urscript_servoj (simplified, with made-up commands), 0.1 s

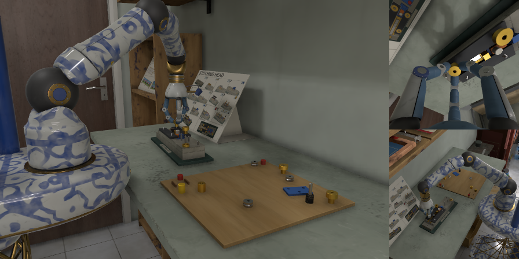R joints -12 52 43 77 -35 66 -139, 503 334 92, -2 0 -100, -95 -30 2, 19, tips 0 -17 146, 16 9 146, -15 10 146. Torso joints 586. Base. Camera 39 -784 351, 42 87 -24, 90 -44 -1
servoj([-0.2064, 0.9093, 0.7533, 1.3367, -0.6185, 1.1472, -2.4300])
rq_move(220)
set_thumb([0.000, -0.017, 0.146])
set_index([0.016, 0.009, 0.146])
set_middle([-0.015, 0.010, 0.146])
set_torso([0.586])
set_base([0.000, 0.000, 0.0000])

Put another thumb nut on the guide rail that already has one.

servoj([-0.2079, 0.9139, 0.7508, 1.3371, -0.6213, 1.1416, -2.4284])
rq_move(247)
set_thumb([0.000, -0.003, 0.140])
set_index([0.000, -0.001, 0.137])
set_middle([0.000, 0.000, 0.137])
